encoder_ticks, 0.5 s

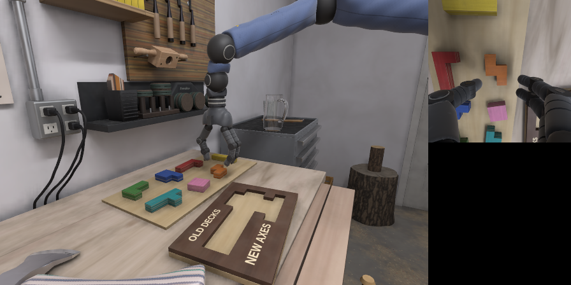R joints 113 30 -125 96 -65 18 -22, 823 -196 79, -1 1 -100, -100 8 1, 71, tips 0 -48 176, 15 46 178, -15 46 178. Torso joints 723. Camera 456 491 329, 47 -85 -24, -88 -48 -2
3332,2387,624,3136,1312,2248,1803,71,0,-48,176,15,46,178,-15,46,178,723

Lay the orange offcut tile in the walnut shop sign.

3321,2394,617,3124,1313,2238,1733,72,0,-48,176,15,47,178,-15,47,178,725
